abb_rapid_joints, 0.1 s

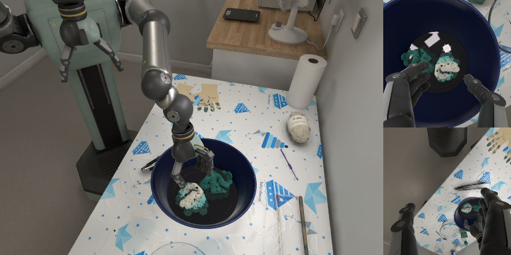R joints 153 7 -122 90 -72 62 74, 477 -42 408, 0 0 -100, 0 100 0, 126, tips 0 -75 145, 23 74 147, 0 74 147, -23 74 147. L joints 105 -5 -134 33 -64 33 -121, 777 116 154, 26 4 -97, 23 -97 2, 68, tips 0 43 145, 23 -43 147, 0 -43 147, -23 -43 147. Torso joints 636. Camera 1155 -107 805, -61 35 -71, 50 87 0
T_ROB_R: MoveAbsJ [152.7,7.4,-122.0,89.8,-72.1,61.7,73.9], vmax, fine, tool0;
T_ROB_R: g_MoveTo 126.1;
T_ROB_R: Set_thumb [0.0,-75.3,145.1];
T_ROB_R: Set_index [23.0,73.6,146.7];
T_ROB_R: Set_middle [0.0,73.6,146.7];
T_ROB_R: Set_ring [-23.0,73.6,146.7];
T_ROB_L: MoveAbsJ [105.0,-4.5,-133.6,33.4,-64.3,33.4,-121.0], vmax, fine, tool0;
T_ROB_L: g_MoveTo 68.3;
T_ROB_L: Set_thumb [0.0,43.4,145.1];
T_ROB_L: Set_index [23.0,-42.9,146.9];
T_ROB_L: Set_middle [0.0,-42.6,146.8];
T_ROB_L: Set_ring [-23.0,-42.6,146.6];
Set_torso [635.8];

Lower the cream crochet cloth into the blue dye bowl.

T_ROB_R: MoveAbsJ [152.7,7.3,-122.0,89.8,-72.1,61.7,73.9], vmax, fine, tool0;
T_ROB_L: MoveAbsJ [110.7,0.3,-130.4,41.0,-67.5,31.8,-121.7], vmax, fine, tool0;
T_ROB_L: g_MoveTo 89.9;
T_ROB_L: Set_thumb [0.0,56.4,145.1];
T_ROB_L: Set_index [23.0,-54.9,146.9];
T_ROB_L: Set_middle [0.0,-54.6,146.8];
T_ROB_L: Set_ring [-23.0,-54.6,146.6];
